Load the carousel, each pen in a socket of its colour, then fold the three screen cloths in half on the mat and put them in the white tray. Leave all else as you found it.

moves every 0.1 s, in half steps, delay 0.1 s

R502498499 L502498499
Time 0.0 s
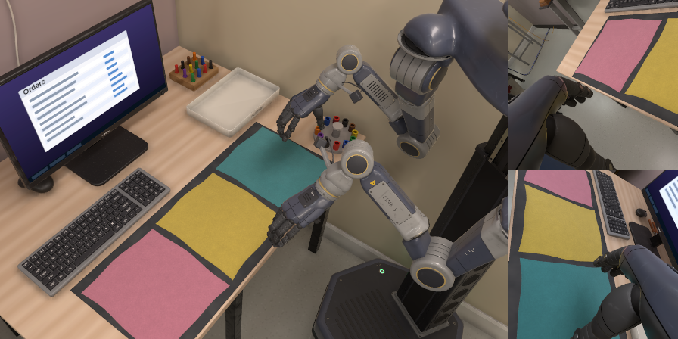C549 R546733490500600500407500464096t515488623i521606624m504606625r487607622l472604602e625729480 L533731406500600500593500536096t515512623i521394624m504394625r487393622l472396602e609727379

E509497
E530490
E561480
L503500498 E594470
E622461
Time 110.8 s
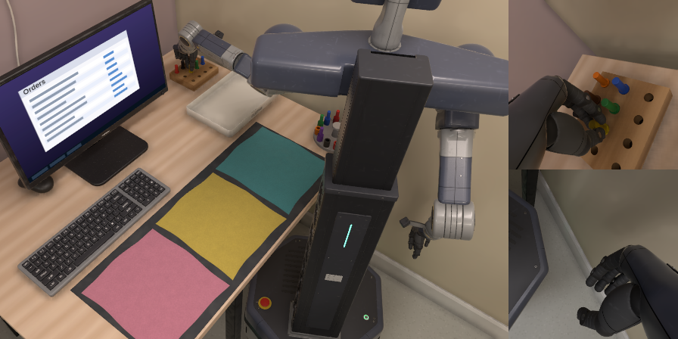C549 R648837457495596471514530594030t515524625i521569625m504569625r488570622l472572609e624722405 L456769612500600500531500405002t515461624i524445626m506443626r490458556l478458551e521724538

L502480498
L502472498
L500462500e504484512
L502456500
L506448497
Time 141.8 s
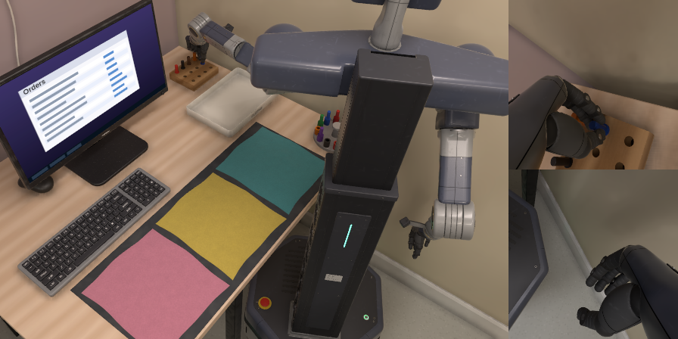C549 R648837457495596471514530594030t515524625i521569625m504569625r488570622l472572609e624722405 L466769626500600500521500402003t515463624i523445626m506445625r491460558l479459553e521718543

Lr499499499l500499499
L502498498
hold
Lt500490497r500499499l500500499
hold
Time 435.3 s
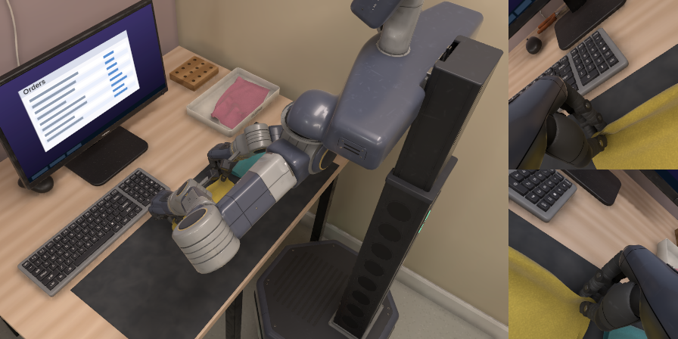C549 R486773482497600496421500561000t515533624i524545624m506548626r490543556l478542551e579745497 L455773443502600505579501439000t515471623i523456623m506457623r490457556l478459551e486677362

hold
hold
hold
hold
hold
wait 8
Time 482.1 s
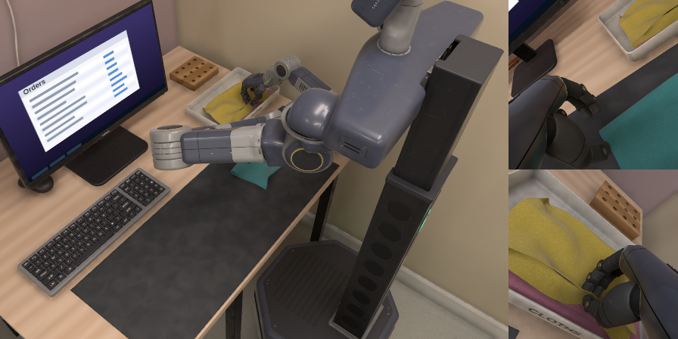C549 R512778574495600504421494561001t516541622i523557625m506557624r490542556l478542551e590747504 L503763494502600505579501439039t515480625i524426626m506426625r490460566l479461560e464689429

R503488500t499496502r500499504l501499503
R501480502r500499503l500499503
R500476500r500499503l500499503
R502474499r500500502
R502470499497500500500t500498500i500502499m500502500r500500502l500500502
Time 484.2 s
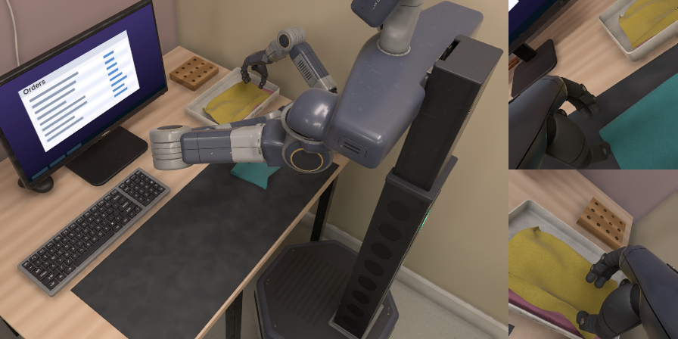C549 R514756573498600496421501561039t515520624i523574625m506574625r490540566l479539559e578744510 L503763494502600505579501439039t515480625i524426626m506426625r490460566l479461560e464690429

R481512534498500494500
R481514537496500495500
R481514537498500494500
R481514537498500494500
R481512534499500496500
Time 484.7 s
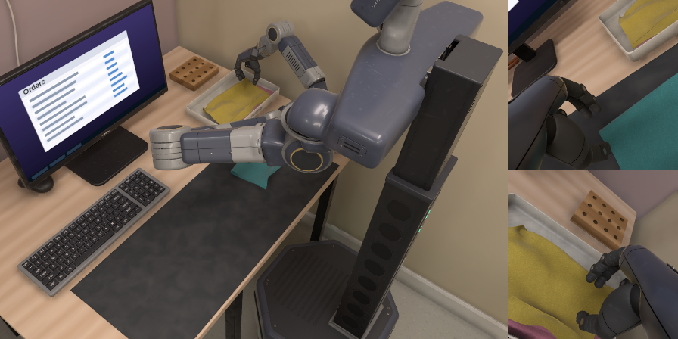C549 R508760583504600492421508561040t515520624i523574625m506574625r490540566l479539559e570740517 L503763494502600505579501439039t515480625i524426626m506426625r490460566l479461560e464690429

R483510533499500496500
R488508524498500497500
R492504513499500498500
R498502507
hold
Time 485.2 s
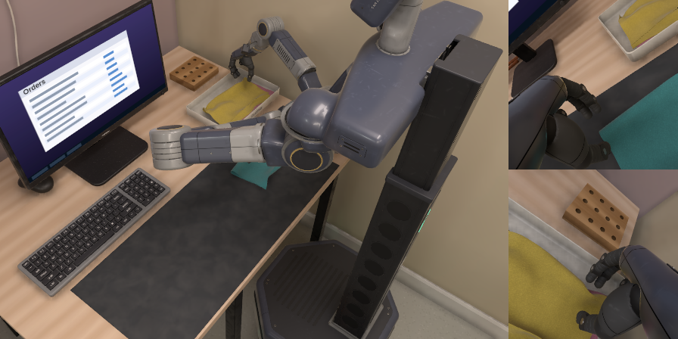C549 R504763591508599490421512560040t515520624i523574625m506574625r490540566l479539559e565735523 L503763494502600505579501439039t515480625i524426626m506426625r490460566l479461560e464690429

R502498499
hold
Rt500501500
R504502495t501505500i500498500m500498500
R503506490501500502500t500503500m500497500
R504512485505500504500t501505500i500498500
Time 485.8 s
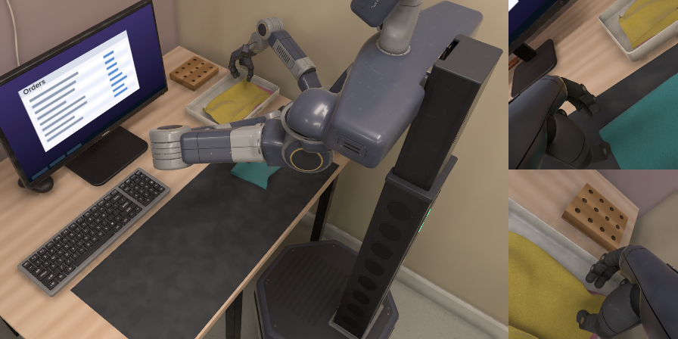C549 R504764590507599491421511560035t515523624i523573625m506573625r490540566l479539559e565736523 L503763494502600505579501439039t515480625i524426626m506426625r490460566l479461560e464690429

R504518479506500505500t501512497i500494499m500494498r500500497l500500498
R505522476506500505500t500502500i500496500m500496500r500500501l500499500
R505524476506500505500t500502500i500498500m500498500r500501500l500499500
R505524476506500505500t500508498i500496499m500496499r500501499l500500499
R506522478506500505500t500501501i500497501m500496501r500500501l500500501
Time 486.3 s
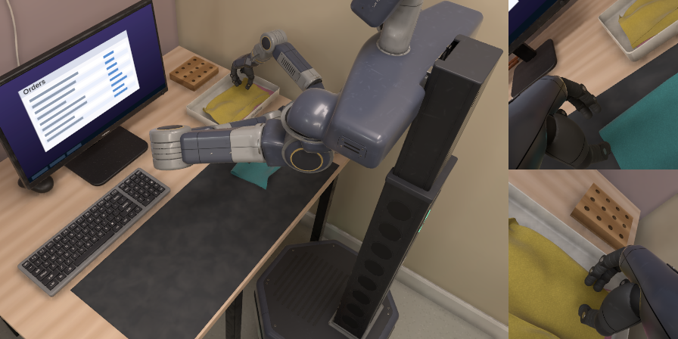C549 R505769585503600496421505561025t515528624i523569625m506568625r490540565l479539559e571740517 L503763494502600505579501439039t515480625i524426626m506426625r490460566l479461560e464690429

R506520481506500505500m500497501
R505518486i500498501
R502516493501500502500t500504499i500498499m500498499r500500499l500501500
R500514497t500499500i500499500m500499500r500501500
R502514499t500499500r500501500
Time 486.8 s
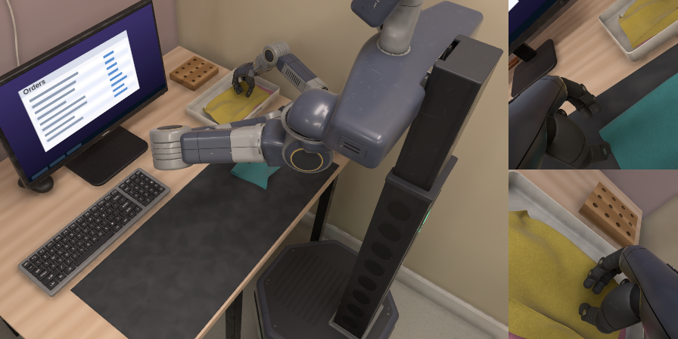C549 R505775582500600500421500561017t515532624i523564625m506564625r490540566l478539559e577743512 L503763494502600505579501439039t515480625i524426626m506426625r490460566l479461560e464690429

R502514499r500500501
R502512499
R502510499
R502508499
R502506499
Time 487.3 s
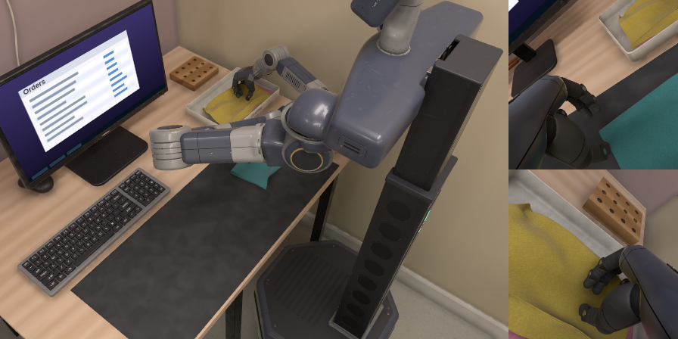C549 R505778582500600500421500561020t515529624i523564626m506564625r490540567l478540559e578744511 L503763494502600505579501439039t515480625i524426626m506426625r490460566l479461560e464690429

R501504502m500501500
hold
R497504502
R495504504i501501500
R495504506
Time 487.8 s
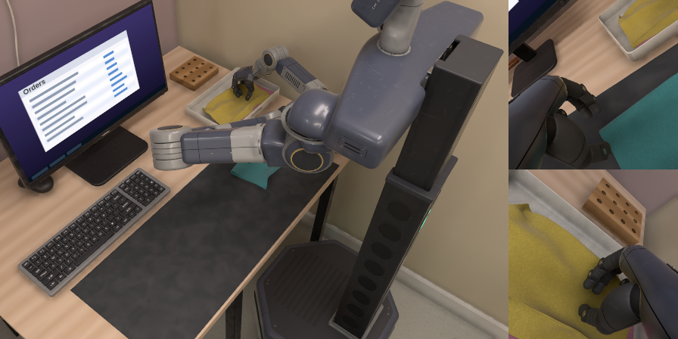C549 R504778583500600500421500561020t515529624i523563625m506564625r490540567l478540559e577743512 L503763494502600505579501439039t515480625i524426626m506426625r490460566l479461560e464690429

R495504506
R494504505
R494504505t500501501m500501501
R494504505i500502500
R494504505
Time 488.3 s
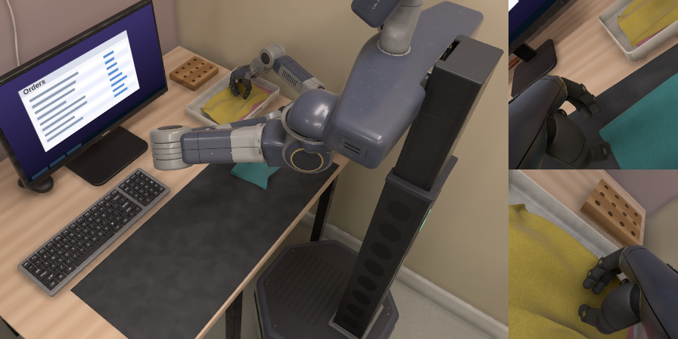C549 R502778585500600500421500561021t515528625i524564625m506564625r490540567l478540559e575742514 L503763494502600505579501439039t515480625i524426626m506426625r490460566l479461560e464690429

R494506505t500502500i500502500
R494506505
Rt500502499m500502500
R498504501
R500502500
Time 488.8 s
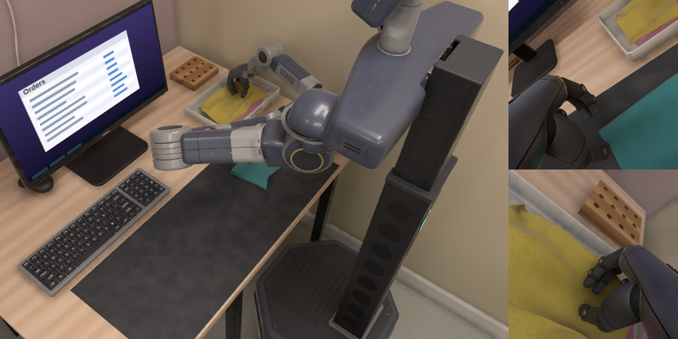C549 R501778586500600500421500561020t515530625i524565625m506565625r490540567l478540559e573742515 L503763494502600505579501439039t515480625i524426626m506426625r490460566l479461560e464690429

R502498499i500500501m500501501
R502492499
R502484499
R502480499t500499500i500499500m500499500
R502478499i500500499
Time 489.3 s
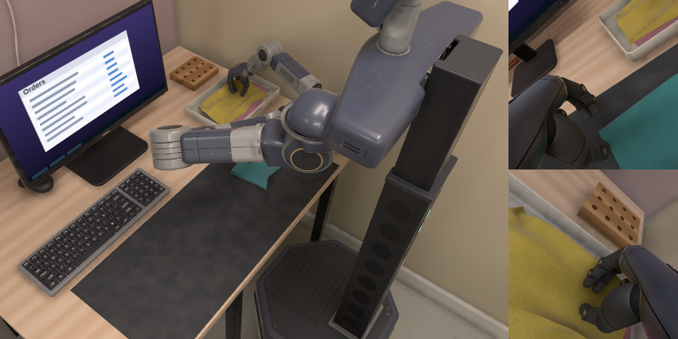C549 R501775586500600500421500561020t515530624i524565626m506566626r490540567l478540559e573741515 L503763494502600505579501439039t515480625i524426626m506426625r490460566l479461560e464690429

R502476499
R504476499t500496500i500503499m500503499
R510472500497500500500i500503500
R516470501496500498500t500496500i500503500m500504499
R519468498496500498500t500496500i500504500m500504500
